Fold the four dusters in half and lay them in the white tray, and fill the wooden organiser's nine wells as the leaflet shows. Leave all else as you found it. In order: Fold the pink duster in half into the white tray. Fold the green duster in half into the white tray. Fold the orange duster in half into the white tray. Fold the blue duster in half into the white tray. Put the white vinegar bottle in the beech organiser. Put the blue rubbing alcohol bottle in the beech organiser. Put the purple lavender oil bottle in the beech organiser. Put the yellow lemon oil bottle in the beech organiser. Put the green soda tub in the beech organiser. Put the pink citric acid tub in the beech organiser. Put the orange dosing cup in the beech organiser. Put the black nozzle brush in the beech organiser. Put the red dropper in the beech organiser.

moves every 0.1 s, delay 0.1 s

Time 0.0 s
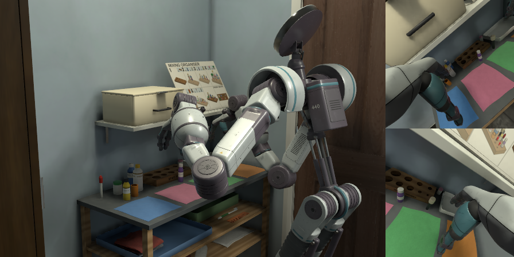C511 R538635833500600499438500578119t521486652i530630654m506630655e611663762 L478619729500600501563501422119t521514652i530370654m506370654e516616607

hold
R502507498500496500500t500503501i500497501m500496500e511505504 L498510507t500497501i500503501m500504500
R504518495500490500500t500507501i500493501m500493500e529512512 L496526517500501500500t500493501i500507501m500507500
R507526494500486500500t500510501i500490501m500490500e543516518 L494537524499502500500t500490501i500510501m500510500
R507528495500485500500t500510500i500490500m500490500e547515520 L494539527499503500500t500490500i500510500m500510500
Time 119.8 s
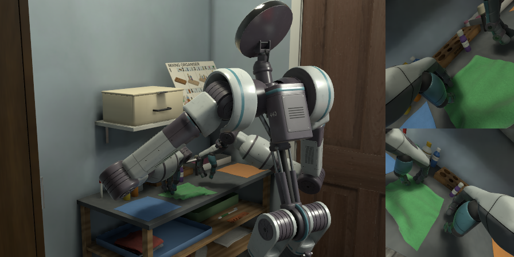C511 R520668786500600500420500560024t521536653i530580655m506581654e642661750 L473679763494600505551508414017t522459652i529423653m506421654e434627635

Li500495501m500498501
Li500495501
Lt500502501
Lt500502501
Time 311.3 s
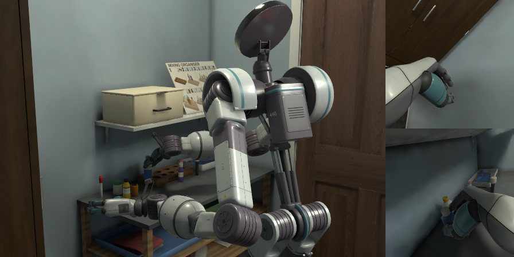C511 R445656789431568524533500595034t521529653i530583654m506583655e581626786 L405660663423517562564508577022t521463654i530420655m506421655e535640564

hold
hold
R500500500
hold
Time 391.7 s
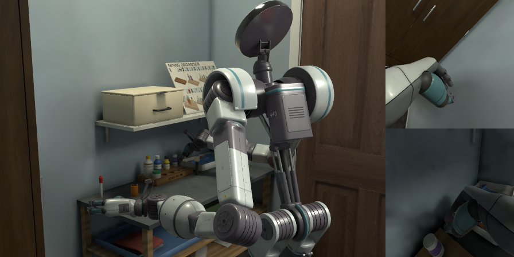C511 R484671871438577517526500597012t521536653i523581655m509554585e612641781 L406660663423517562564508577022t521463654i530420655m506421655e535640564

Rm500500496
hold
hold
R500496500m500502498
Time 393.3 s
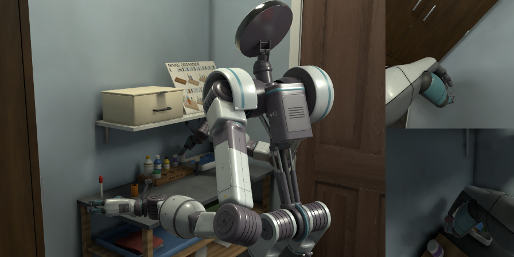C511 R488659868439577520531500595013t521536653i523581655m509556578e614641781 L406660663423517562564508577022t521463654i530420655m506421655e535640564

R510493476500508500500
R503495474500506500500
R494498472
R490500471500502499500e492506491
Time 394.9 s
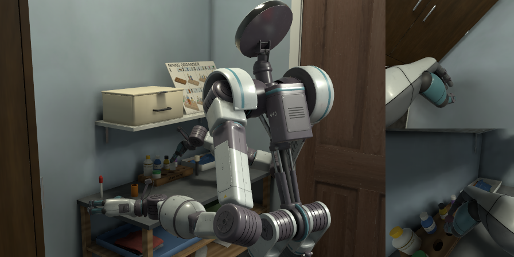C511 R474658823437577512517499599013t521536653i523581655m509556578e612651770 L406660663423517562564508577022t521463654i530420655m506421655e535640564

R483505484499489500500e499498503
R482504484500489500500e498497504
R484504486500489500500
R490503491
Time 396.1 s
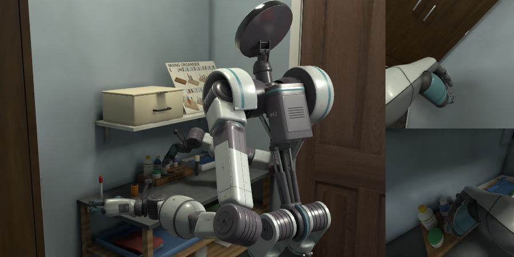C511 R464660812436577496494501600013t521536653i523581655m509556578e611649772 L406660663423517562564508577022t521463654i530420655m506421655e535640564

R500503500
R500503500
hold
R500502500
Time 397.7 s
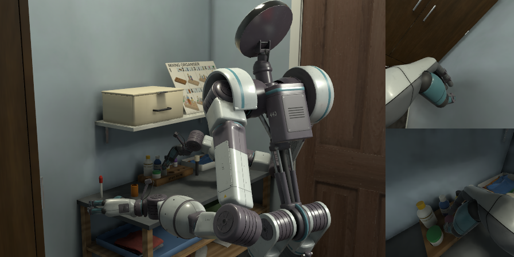C511 R464664812436577495494502600013t521536653i523581655m509556578e611650770 L406660663423517562564508577022t521463654i530420655m506421655e535640564

R500504500
R500504500
R500504500
R500504500
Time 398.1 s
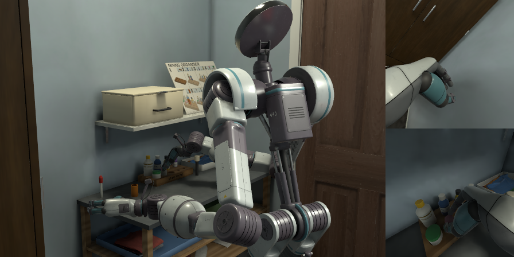C511 R464666812436577495494502600013t521536653i523581655m509556578e611651770 L406660663423517562564508577022t521463654i530420655m506421655e535640564

R500503500e501499501
R500503500e501499502
R500502500e501499501
R500503500
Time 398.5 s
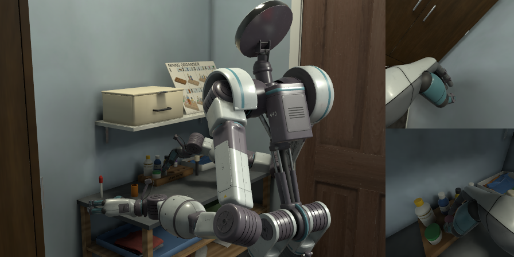C511 R464667812436577495494501600013t521536653i523581655m509556578e612651770 L406660663423517562564508577022t521463654i530420655m506421655e535640564

R500502501
R500503500
R500502500
R500503500
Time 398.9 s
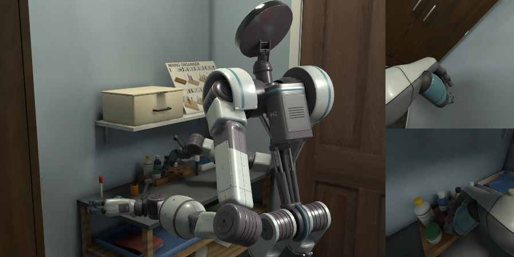C511 R464668812436577495494501600013t521536653i523581655m509556578e612651770 L406660663423517562564508577022t521463654i530420655m506421655e535640564

R500500500
hold
hold
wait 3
Rt500508498i501492498
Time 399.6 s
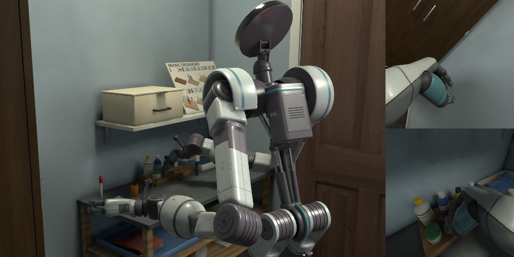C511 R464668812436577495494501600013t521536653i523581655m509556578e612651770 L406660663423517562564508577022t521463654i530420655m506421655e535640564

Rt500503499i500497499
Rt500499500i500501500
hold
Ri500501500
Rt500499500i500501500
Rt500498500i499502500
Rt500493500i499506500m500499503
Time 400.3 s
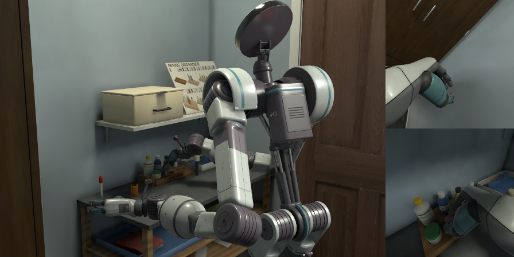C511 R464668812436577495494501600016t521534653i523583655m509556578e612651769 L406660663423517562564508577022t521463654i530420655m506421655e535640564

Rm500498508
Rm500498509
Rm500499509
Rm500500503
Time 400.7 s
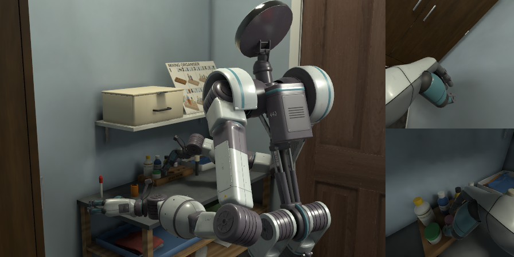C511 R464668812436577495494501600024t521527653i522589655m509554586e612651770 L406660663423517562564508577022t521463654i530420655m506421655e535640564

Rm500500503
Rm500500503
hold
Rm500501502
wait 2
R502497500
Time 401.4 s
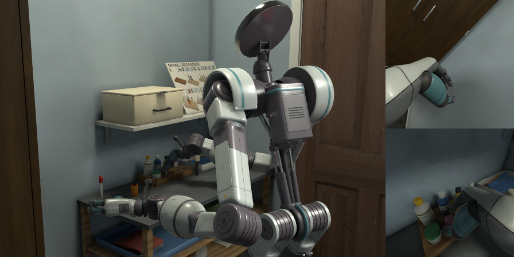C511 R464668812436577495494501600024t521527653i522589655m509554593e612651770 L406660663423517562564508577022t521463654i530420655m506421655e535640564

R503493500
R504491500
R504490500
R506490500
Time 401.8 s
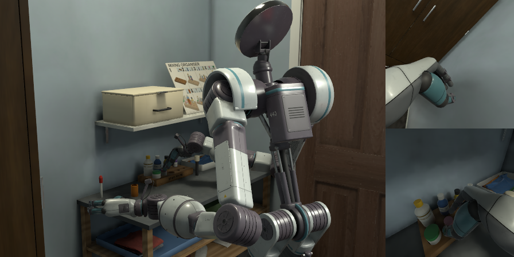C511 R465666812436577495494502600024t521527653i522589655m509554593e612650770 L406660663423517562564508577022t521463654i530420655m506421655e535640564

R508490501
R510491500
R510491500
R507494500
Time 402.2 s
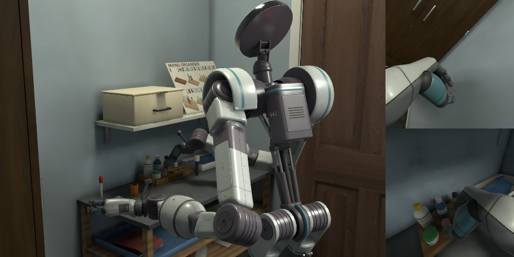C511 R469661812436577495494501600024t521527653i522589655m509554593e615650771 L406660663423517562564508577022t521463654i530420655m506421655e535640564

hold
hold
hold
R495500487500502500500t501498500i500502500e495503495
R491500473501503500500t500495500i499505500e489508489
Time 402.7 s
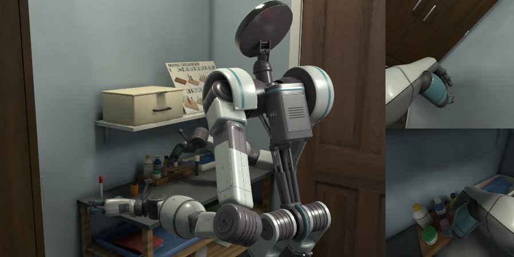C511 R470660812436577495494501600024t521527653i522589655m509554593e616650771 L406660663423517562564508577022t521463654i530420655m506421655e535640564

R489500465501503500500e486511484
R489500466501503500500e485511483
R489498467501504501500i500501500e484509483
R489500466500504500500
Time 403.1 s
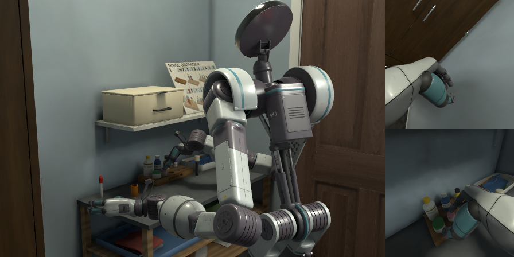C511 R466660800436577499499500600031t521522653i521594655m509554593e611654766 L406660663423517562564508577022t521463654i530420655m506421655e535640564

R485501463500503500500
R481501458500503500500
R479503455500503500500e473509476
R478502455500503500500e472506477
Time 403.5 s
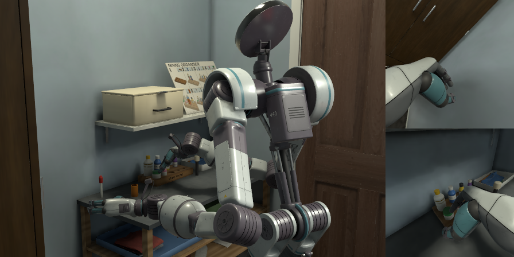C511 R460660785435576502504500600032t521522653i522594655m509554593e603658756 L406660663423517562564508577022t521463654i530420655m506421655e535640564

R479503456500503500500e472505476
R480503457500503500500e473505474
R483505466500502499500e478504478
R485505476500502499500e482501484
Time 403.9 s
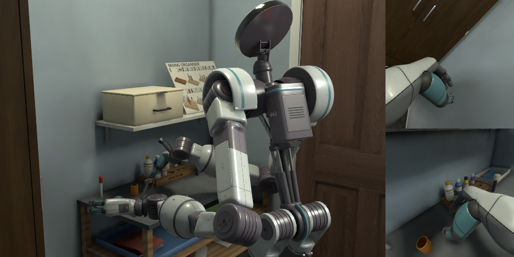C511 R452661766436576505508500600032t521522653i522594655m509554593e591661746 L406660663423517562564508577022t521463654i530420655m506421655e535640564

R486506481500502500500e485500489
R487506481e486496498
R488507481500501500500e486493507
R488504483500501500500e486490510
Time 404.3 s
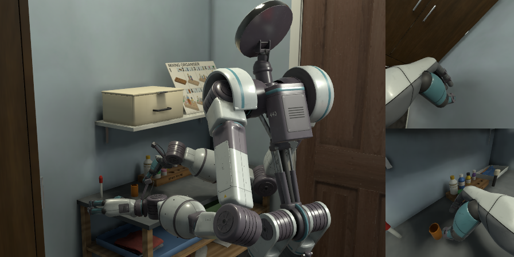C511 R446664756436577507511500599032t521522653i522594655m509554593e585660741 L406660663423517562564508577022t521463654i530420655m506421655e535640564

R492504489e490493506
Re496497503
hold
hold
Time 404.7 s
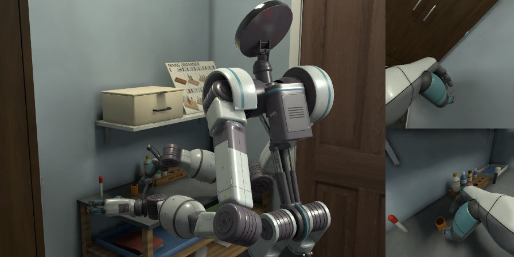C511 R442665752436577508512500599032t521522653i522594655m509554593e580658744 L405660663423517562564508577022t521463654i530420655m506421655e535640564

hold
R500501500
hold
R500502500
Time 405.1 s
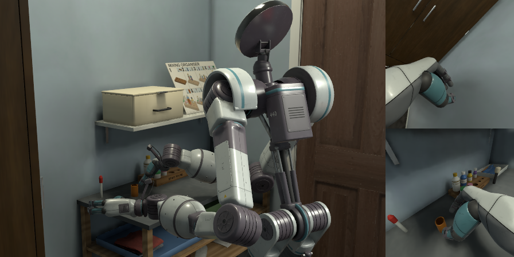C511 R442665752436577508512500599032t521522653i522594655m509554593e581658744 L406660663423517562564508577022t521463654i530420655m506421655e535640564

hold
hold
hold
R493503501e494493510
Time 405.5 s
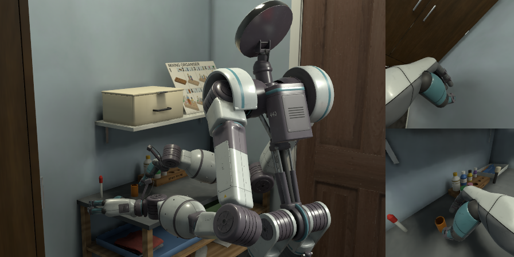C511 R442665752436577508512500599032t521522653i522594655m509554593e581658744 L406660663423517562564508577022t521463654i530420655m506421655e535640564

R487506502e488486518
R483507504e485483521
R484508503e485483519
R488507502500500500500e488486515
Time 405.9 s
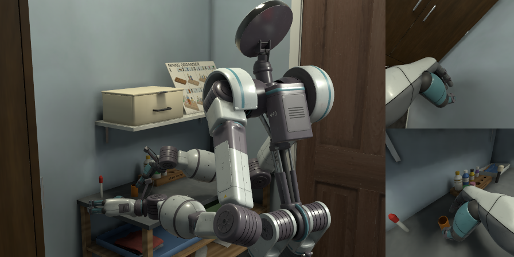C511 R438668752436577508512500599032t521522653i522594655m509554593e577653750 L406660663423517562564508577022t521463654i530420655m506421655e535640564

R492506501e492490511
R494507501e494492509
R494506500e494492508
R496503501
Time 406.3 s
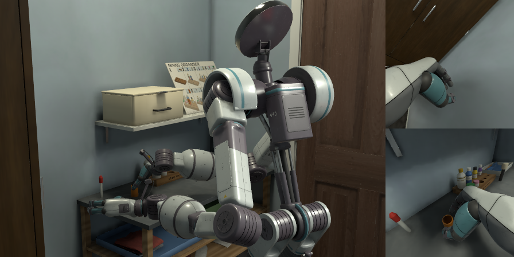C511 R434671753436577508512500599032t521522653i522594655m509554593e573649755 L406660663423517562564508577022t521463654i530420655m506421655e535640564

hold
hold
hold
hold
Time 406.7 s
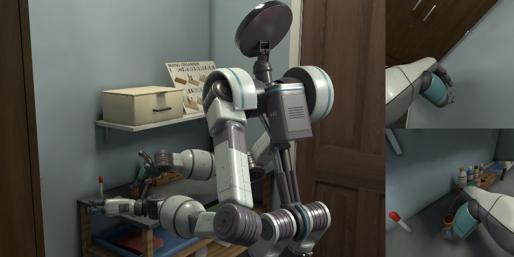C511 R433672753436577508512500599032t521522653i522594655m509554593e572647756 L406660663423517562564508577022t521463654i530420655m506421655e535640564

hold
hold
R500499500
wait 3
Rt500503500i500496500
Rt500505500i500494500
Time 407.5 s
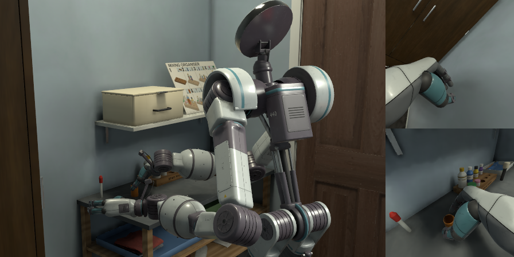C511 R433671753436577508512500599032t521522653i522594655m509554593e572647756 L406660663423517562564508577022t521463654i530420655m506421655e535640564

Ri501494500
Rt500504500i501494500
Rt500503500i501494500
Rt500503500i500495500
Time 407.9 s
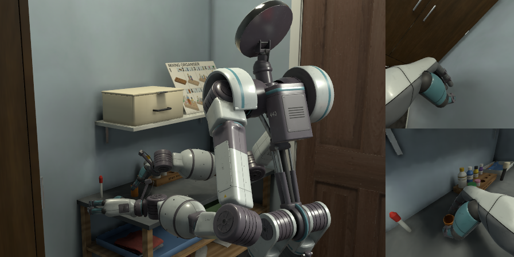C511 R433671753436577508512500599023t521527653i523586655m509554593e572647756 L406660663423517562564508577022t521463654i530420655m506421655e535640564

Rt500504500i500495500
Rt500504500i500495500
Rt501500500i500498500
Rt501503499i501495498m500500498
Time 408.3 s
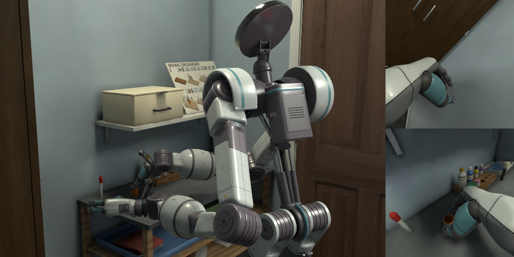C511 R433671753436577508512500599018t521530653i523582655m509554593e572647756 L406660663423517562564508577022t521463654i530420655m506421655e535640564

Rt500508498i501492497m500499496
Rt500510498i501491498
Rt500510498m500500496
Rm500500496
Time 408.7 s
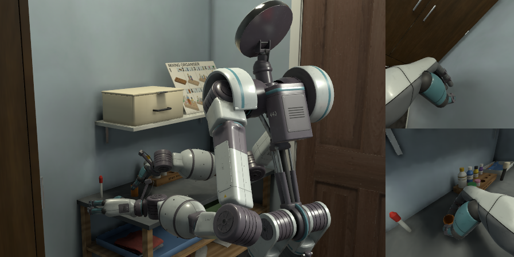C511 R433671753436577508512500599016t521530653i523580654m509554589e572647756 L406660663423517562564508577022t521463654i530420655m506421655e535640564

Rt501510498m500500496
Rm500500496
hold
Ri502491498m500500496
